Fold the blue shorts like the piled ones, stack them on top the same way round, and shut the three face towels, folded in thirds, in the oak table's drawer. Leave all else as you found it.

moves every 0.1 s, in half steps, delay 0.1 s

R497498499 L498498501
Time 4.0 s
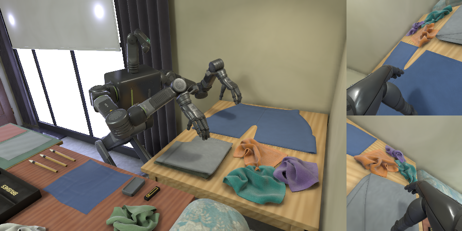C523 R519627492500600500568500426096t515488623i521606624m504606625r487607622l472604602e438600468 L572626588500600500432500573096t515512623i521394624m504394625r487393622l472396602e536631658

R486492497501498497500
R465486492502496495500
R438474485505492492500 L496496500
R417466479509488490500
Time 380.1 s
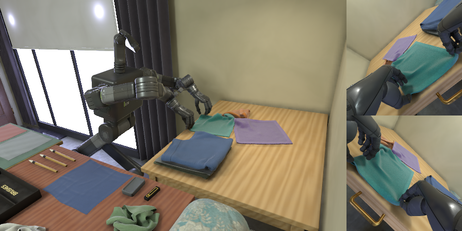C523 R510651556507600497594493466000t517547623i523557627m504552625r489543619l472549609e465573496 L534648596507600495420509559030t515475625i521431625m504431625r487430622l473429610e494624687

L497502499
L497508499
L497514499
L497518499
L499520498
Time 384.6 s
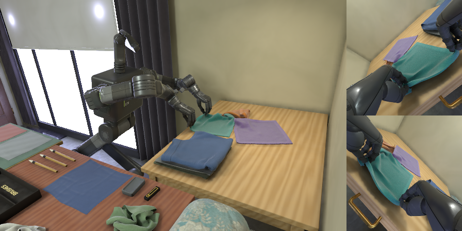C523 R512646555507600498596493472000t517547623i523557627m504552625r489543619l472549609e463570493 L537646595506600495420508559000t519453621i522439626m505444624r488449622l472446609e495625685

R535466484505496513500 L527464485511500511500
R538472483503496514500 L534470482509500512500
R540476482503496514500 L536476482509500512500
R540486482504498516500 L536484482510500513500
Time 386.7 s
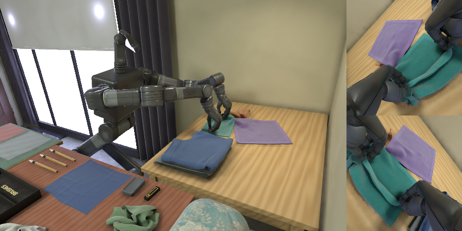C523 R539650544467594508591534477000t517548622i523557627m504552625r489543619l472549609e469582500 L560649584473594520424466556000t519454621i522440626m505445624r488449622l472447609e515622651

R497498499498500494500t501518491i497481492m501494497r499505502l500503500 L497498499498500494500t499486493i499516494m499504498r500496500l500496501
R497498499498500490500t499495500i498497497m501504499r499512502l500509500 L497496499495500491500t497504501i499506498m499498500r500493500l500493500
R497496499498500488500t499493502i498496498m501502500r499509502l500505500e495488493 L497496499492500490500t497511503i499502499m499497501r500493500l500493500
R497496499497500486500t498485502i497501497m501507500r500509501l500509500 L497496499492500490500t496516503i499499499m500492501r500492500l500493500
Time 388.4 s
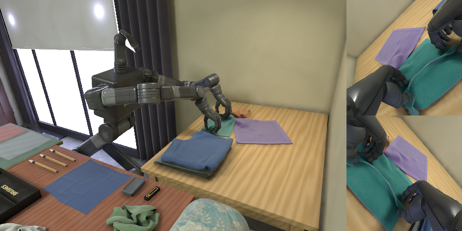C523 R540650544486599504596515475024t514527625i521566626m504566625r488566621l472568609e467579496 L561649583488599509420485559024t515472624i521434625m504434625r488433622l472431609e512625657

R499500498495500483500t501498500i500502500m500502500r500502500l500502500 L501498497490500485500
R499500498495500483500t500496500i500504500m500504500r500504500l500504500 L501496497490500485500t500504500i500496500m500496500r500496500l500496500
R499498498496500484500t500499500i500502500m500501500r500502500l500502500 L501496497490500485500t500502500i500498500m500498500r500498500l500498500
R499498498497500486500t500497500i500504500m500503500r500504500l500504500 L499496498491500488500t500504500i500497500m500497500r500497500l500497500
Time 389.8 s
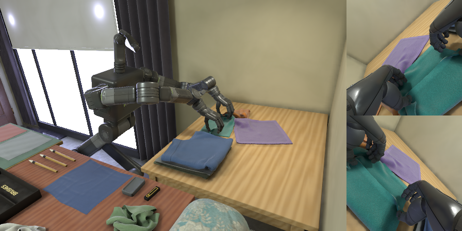C523 R547651542506600499597494475036t515521625i521572626m504572625r488573622l472575609e466579495 L567650579505600496420506559036t515479624i521428625m504428625r487427622l472425609e509628661

R535494486497502493500 L531492475
R519482493498502494500 L516484485498500494500
R503460497499504498500 L502462495
R495440498500504500500 L500444500500500500500
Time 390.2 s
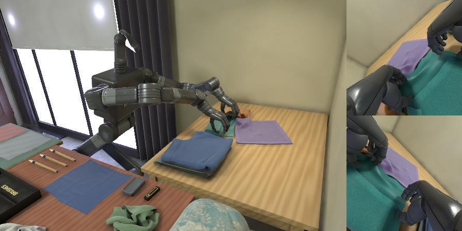C523 R552649540509600497596491474036t515521625i521572626m504572625r488573622l472575609e467579496 L572648576508600494420510559036t515479624i521428625m504428625r488427622l472425609e510628657

R491436499501506502500 L496440501
R487446501501506502500 L494450502501498502500
R480458504501506502500 L485462506501498502500
R471462507501504502500 L477464513501498502500
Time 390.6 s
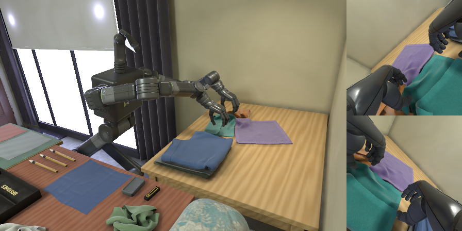C523 R550639540508600497595491471036t515521625i521572626m504572625r488573622l472575609e466574496 L571638576507600495419509559036t515479624i521428625m504428625r487427622l472425609e512625656

R457468510501504502500 L466468522503498503500
R448470514501504502500e484466491 L458470529
R438474518501506504500 L448476533503498501500
R433480522501506504500 L444482539501498502500
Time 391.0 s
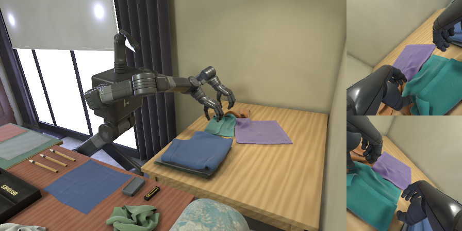C523 R541632543507600498594493467036t515521625i521572626m504572625r488573622l472575609e462566494 L564632582506600496419507558036t515479624i521428625m504428625r487427622l472425609e511622661

R438488522 L447488536501498504500
R448492516501502502500 L458492529
R471496507 L473496515
hold
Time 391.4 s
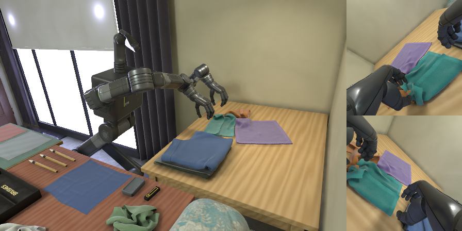C523 R532631546505600498594494466036t515521625i521572626m504572625r488573622l472575609e461563493 L556631588505600496418506557036t515479624i521428625m504428625r487427622l472425609e509622667

R497498499
R497498499
hold
R498508501500496500500i500499500r500499500l500499500 L495508498
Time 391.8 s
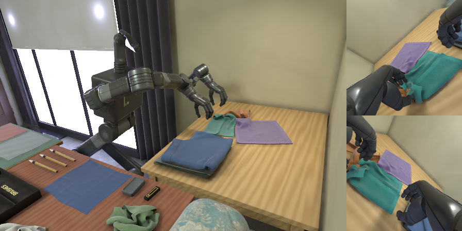C523 R531631546505600498594495466036t515521625i521572626m504572625r488573622l472575609e460563493 L555631588504600497418506557036t515479624i521428625m504428625r487427622l472425609e509622668

R501526502499488498500 L489526494499506498500
R503544501499482496500t500501500m500499500 L484544491499510496500t500499500i500501500m500501500r500501500l500501500
R503550503500478496500 L481550490499512496500
R503552503501476497500i500499500r500499500l500499500 L481550490497512497500t500497500
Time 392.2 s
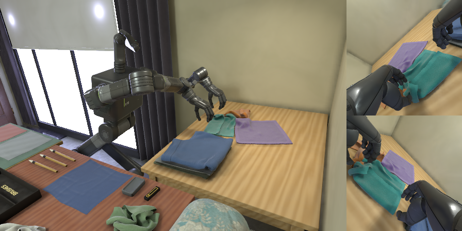C523 R532638547507600498597493475035t515522625i521571626m504572625r488572621l472574609e461567491 L553638587506600496421507561034t515478624i521429625m504429625r488428622l472426609e506625670

R503550503501476497500t500501500 L480548488497512497500t500499500l500501500e480516521
R503540501499482496500 L486540491497510497500
L492522495
R500504500 L497504499499502498500
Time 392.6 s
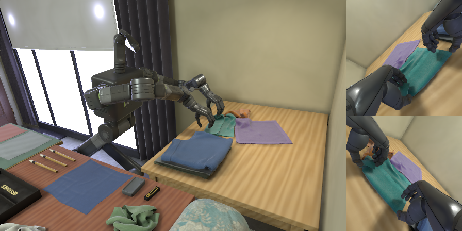C523 R533646547508600499599492487033t515523625i521571626m504571625r488571621l472573609e462572489 L551646585507600494425510566033t515477624i521429625m504429625r488428622l472427609e503627673

hold
hold
hold
R497504499 L497504499
R497510499 L497510499
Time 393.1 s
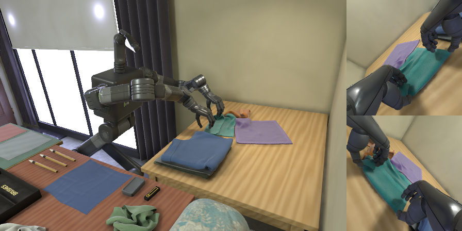C523 R533646547509600499599491487033t515523625i521571626m504571625r488571621l472573609e462573490 L551646585508599493426510566033t515477624i521429625m504429625r488428622l472427609e503628673

R497518499 L497518499
R498522501 L497522499
R497526499 L497524499
R497524499 L497526499
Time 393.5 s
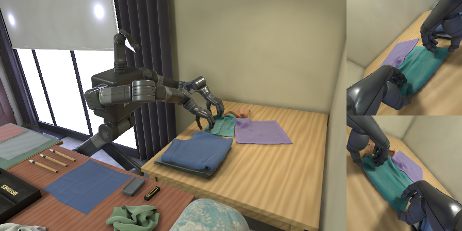C523 R533650548509600499599491487033t515523625i521571626m504571625r488571621l472573609e463575490 L551650585508599493426510566033t515477624i521429625m504429625r488428622l472427609e501629674

R497522499 L497522499
R498516501 L497516499
L497510499
hold
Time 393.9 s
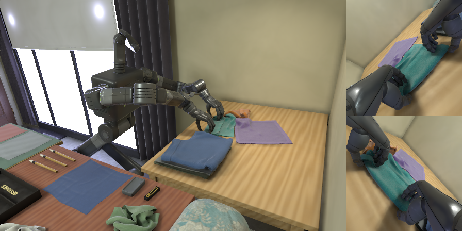C523 R533653547509600498599491487033t515523625i521570625m504571625r488571621l472573609e463577490 L551653585508599493426511566033t515477624i521429625m504429625r488428621l472427609e500630674

hold
Rt500501500i500499500r500496500l500496500 Lt500498500i500501500r500504500l500504500
Rt501508498i500496499m500499500r500494500l500494500 Lt501490498i500505499m500502500r500505500l500505500
R497506499t502522494i499489497m500495499r500495500 L499506498500500500500t500496500i500504500m500503501r500503500l500503500
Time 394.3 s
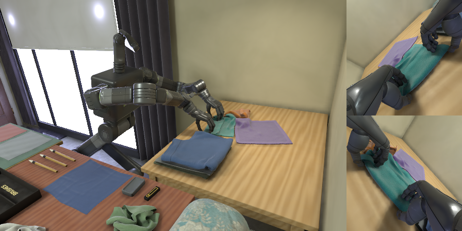C523 R533653547509600499599491487033t515523624i521570625m504571625r488569622l472571609e463577490 L551653585509599493426511566031t515476624i521430625m504430624r487430621l472429609e500630674

R497506499501500497500t502525492i499487496m500494498 Lt501487497i500507499m500503500r500504500l500503500
Rt503531486i499481494m500491497r500498500l500498500 L497506499499500498500t502474490i499515496m501507499r500504500l500503500
R496504500499500496500t503526486i500482494m500490497r500497500l500497500 Lt505462481i499522492m501511497r500504500l500504500
Rt503522488 L497506499497500499500t504470484r500504500l500504500
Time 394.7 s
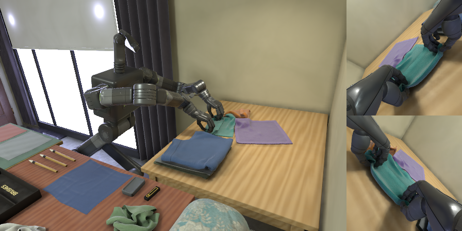C523 R534654547511599499598489487001t516546618i521561623m504563622r488564621l472566610e463578490 L552654584511599492426514566006t516457619i521438624m504435623r487435622l472434609e500631674

R496502500499500496500t503522488i499482494m500492499r500497500l500497500 L497504499497500499500i499519493m500510497r500504500
R496502500501500497500t503523487i499480493m500492498r500497500l500496500 L497504499497500499500i499520492m500510497l500503500
R496504500500500496500t503524486i499479492m501491498r500496500l500496500 L497504499497500499500t504474485i500521492m500511497r500503500l500503500
R495504498500500496500t504525485i499478491m501491497l500496500 L498506501497500497500t504473485i500522492r500503500l500503500
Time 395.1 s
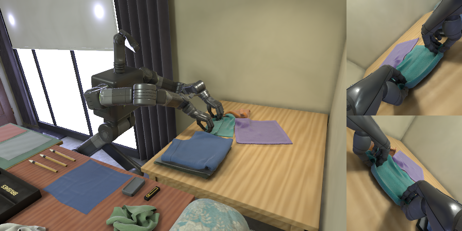C523 R534654548514599498598486487000t517546619i521561624m504561623r488560621l472562610e463578489 L552654584512599489426516565004t516456620i520438624m504437623r487438622l472438609e499631675

R496504500500500494500i499478491m501491497r500497500 L498506501496500495500m501511497r500504500
R495504498499500492500t504526485i501477491m500491497l500498500 L497506499495500493500t504472484i499523491l500502500
R496504500499500492500m500490497r500498500 L497506499493500494500m501512496r500504499
R496504500500500494500t503527484i497477490r500498500l500498500 L498506501496500495500t505471483l500502500
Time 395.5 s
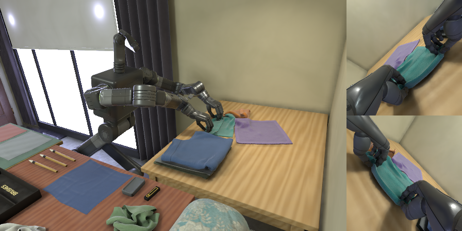C523 R533654548519598498597480487000t518547619i525560625m504559624r488557621l472559610e463580489 L552654584517597485427522565003t515456620i516438625m504438624r487441622l472440609e497632677

Ri495477490m501490496r500498500 Li504523491
Rt504527484i497476490m501490496r500498500l500498500 Li504524491
Rt506527484i501475490
Lt506470483m501512496r501503500
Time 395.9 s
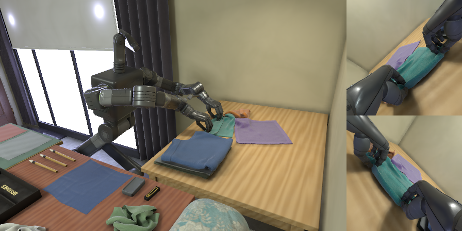C523 R533654548521598498597479487000t515547620i519561625m504559624r488555621l472557610e463580489 L552654584518597484428524565003t514457620i515438625m504439624r487441622l473442609e497632678

Rt505528483i500474489m501488495r500499500l500499500 Li504524490l500501500
Rt504529482r500498500l500498500 Lt506469482
Li501525489m500513495r500503499l500501500
R497504497i499474488 Lr500503499l500501500
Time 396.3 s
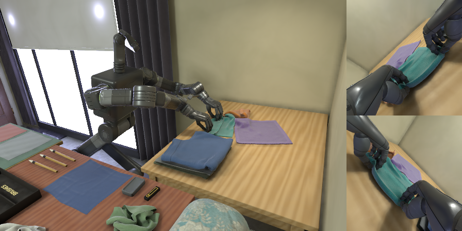C523 R533654548521598498597479487000t516547620i521561626m504559624r488553622l472555610e463580489 L552654584518597484428524565003t519457621i526439626m505439625r488443622l473442609e497632678

Lt502468481
hold
Li499526489
R497496497499500503500 L500498500501498504500l500501500
R499486496500500506500 L500488500504498505500
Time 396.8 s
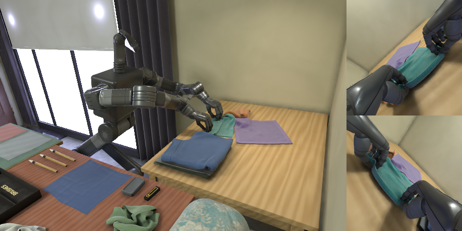C523 R533654548521598498597479487000t516547620i520561626m504559625r488553621l472555610e463580489 L552654584518597484428524565003t517456621i522438626m504439625r487443622l473443609e497632678

R501472497501500508500i499473488 L502474499507500508500m501513495r500503500
R505460496501500508500 L504462499510500509500m501514494
R507456495502500510500 L507456497509500512500t504467480
R512458493502502510500m500488495e497468510 L509458495508500510500i497526488l500501500
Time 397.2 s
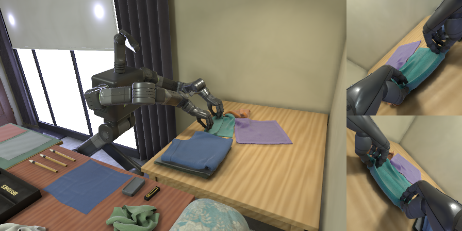C523 R534649547516599498598484487000t517547620i522560626m504558625r488553621l472555610e462576489 L553649584513599489426517565003t517457621i522439626m504440625r487445622l473444609e500630675

R518462491502502512500e497470510 L516462492508500510500
R526464490502500510500t504530481 L522464489510500509500
R531468486502500512500i498473488r500499500l500499500 L527466487508500510500
R537470484501502513500 L530468484507500508500r500502499
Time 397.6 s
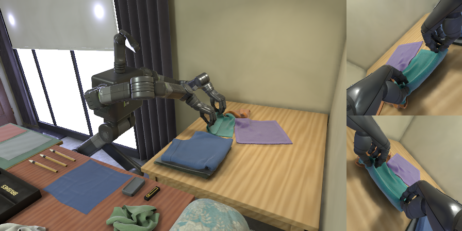C523 R539641545507600499599493487000t516547620i521560626m503557625r488552621l472554610e462570491 L557641582506600495425507566003t518457621i523439626m504440625r487445622l473445609e507626667

R538476483501502513500 L532476483507500508500
R539484485502502510500t505531481 L532484483507500508500
R539494485502502510500 L534492482507500508500
R539500485501502508500i499472488 L534498482507500508500
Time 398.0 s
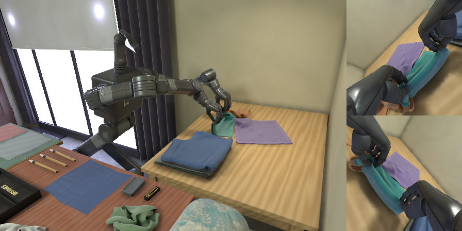C523 R547638542499600500599501485000t516547621i521560626m503557625r488552621l472554609e464571494 L564638579500600500425500566003t518457622i523439626m504440625r487446622l473445609e512623658

R538504483501502508500m502488494r500499500 L536502482507500506500
R540506482501502508500t505532480l500499500 L537504484507498506500
R539510485501502508500i499471487 L537506484507498506500
R537510485501502508500m500488494 L532508483507500506500
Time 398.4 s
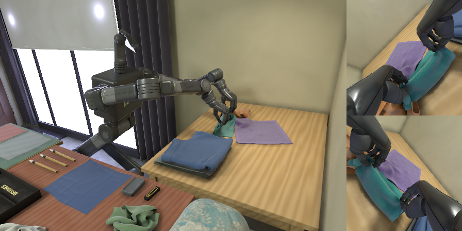C523 R553639539494600501599506484000t516547621i521560627m505557625r488551621l472553610e467574498 L570639577495600504425494566003t518457622i523439626m504440625r487446622l473445609e515621652

R533516485501502508500 L530512484507500506500
R529518487501502508500r500499500 L527514485507500506500
R526526490501502508500t505533479l500499500e519550538 L524520489507500506500
R524530491501502508500e520560541 L521524488504500505500
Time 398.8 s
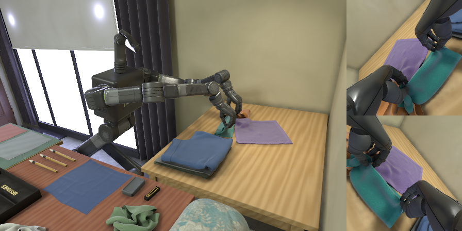C523 R561643537487599502598513483000t516547621i521560627m503557625r488550621l472552610e471582506 L576643574490599509426487566003t518457622i523439626m504440625r487446622l473445609e518618643

R518532491e518554536 L518526491504500505500
R512528493501502504500e512540532 L512522493503500503500
R505516496 L505512496503500501500
R499506498 L499504498
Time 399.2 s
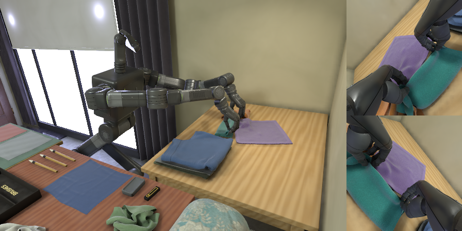C523 R564649536484599503597517482000t516547621i521560627m503557625r488550621l472552609e473589510 L579647572487599511426483565003t518457622i523439626m504440625r487447622l473445609e518618639

R497498499500500500500
hold
hold
hold
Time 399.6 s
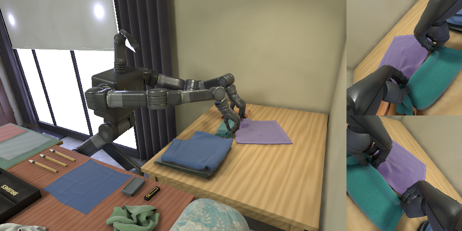C523 R564649536483599503597517482000t516547621i521560627m503557625r488550621l472552609e474590511 L579648572488599511426483565003t518457622i523439626m504440625r487447622l473445609e518618639

R497496499499500496500t505531481i498472487m501488494l500501500 L499498498499500496500t503468481i496525489
R499496498499500492500t502519490i499480492m501492496r500503500l500503500e498508490 L500496496496500495500t501480491i497517494m500508497r500497500l500497500
R501496497498500490500t499497500i499495497m501501499r500509500l500508500e497512486 L502496495493500492500t498500500i497505498m500501499r500493500l500493500
R501498497498500490500t498490503i499497499m501501500r500508500l500506500 L502496495493500492500t497509502i497500499m500499500r500493500l500493500
R502496499498500490500t498482503i499503498m501507500r500509500l500508500 L502498495493500492500t497515502i498496499m500494500r500491500l499490500
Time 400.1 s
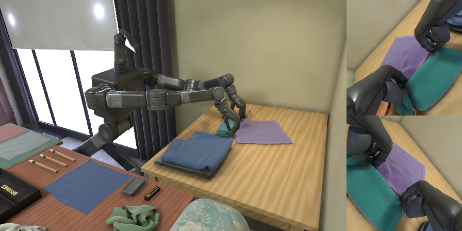C523 R565649535487599503597513482000t517546621i522560627m504557625r488553621l472555609e473591509 L580647572490599509426487566004t517458622i522439626m504440626r487443622l473442609e518619640

R504496499498500490500t499480502i500507499m500510500r500509500l500509500e496512491 L502494495493500492500t498515502i499494500m500494500l500493500
Rt500488501i500507500m500507500 Lt498512501i500496500m500496500
Rt500497500l500505500 Lt500503500
Rt500502500 Lt500498500
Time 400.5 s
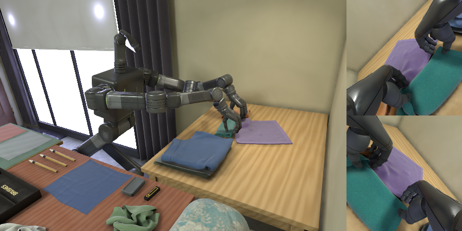C523 R566649535493600501598507482025t515526624i521565625m504566625r488565621l472566610e472593507 L581647571495600504425494566026t515475625i520434625m504434625r487435622l473433609e517621642

Rt500503500i500499500m500499500 Lt500496500
hold
hold
R497496499500500496500t500499500i500502500m500502500r500502500l500502500 L499496498499500498500t500501500i500498500m500499500r501498500l500498500
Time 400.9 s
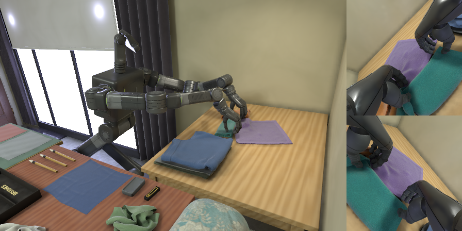C523 R566649535493600501598507482022t515528624i521565625m504565625r488566621l472568609e472593507 L581647571495600504425494566023t515472625i521434625m504434625r487435622l473432609e517621642

R499494498499500492500t500497500i500503500m500503500r500503500l500503500 L500494496496500495500t500503500i500497500m500498500r501497500l500497500
R501492497498500490500t500496500i500504500m500504500r500504500l500504500 L500492496495500493500t500504500i500496500m500496500r500495500l500496500
R501492497499500492500t500498500i500502500m500502500r500502500l500502500e498508494 L500492496495500491500t500502500i500498500m500498500r500498500l500498500
R501492497499500492500t500496500i500504500m500504500r500504500l500504500 L502492495495500491500t500504500i500496500m500496500r500496500l500496500
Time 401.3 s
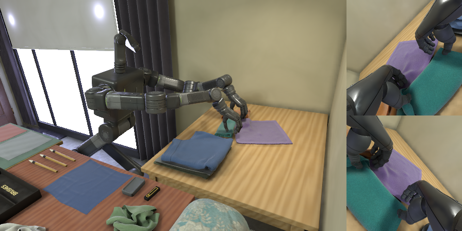C523 R567648535498600500598502482029t515525625i521569625m504569625r488570621l472571609e472593505 L582646570499600501425498566030t515476625i521431625m504431625r488430622l473429609e517622643

R499494498499500492500 L502494495493500494500
hold
hold
L497496499
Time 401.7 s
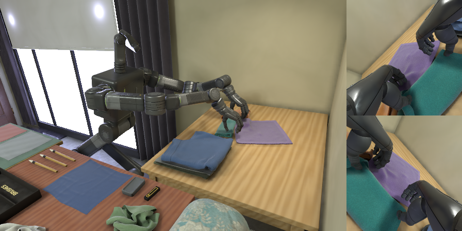C523 R567648535502600500598498482035t515522624i521572625m504572625r488573621l472574609e471593503 L583646570501600498425502566036t515479625i521428625m504428625r488428622l473426609e516622644

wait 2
R497484499 L496484500
R496470500 L494472500
R492464501 L488466502
R484472504 L481474505
R473486508 L472486511
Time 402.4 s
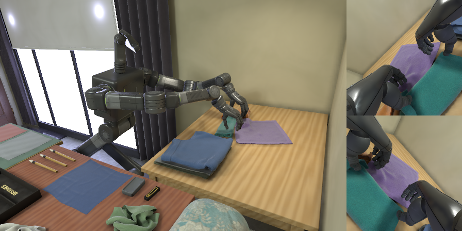C523 R567644535502600500598498482035t515522624i521572625m504572625r488573621l472574609e471591503 L582642570501600498425502566036t515479625i521428625m504428625r488428622l473426609e517621644

R464496512 L465500516
R458506514 L463508516
R462510513 L466512513e490508530
R475508508 L479506508
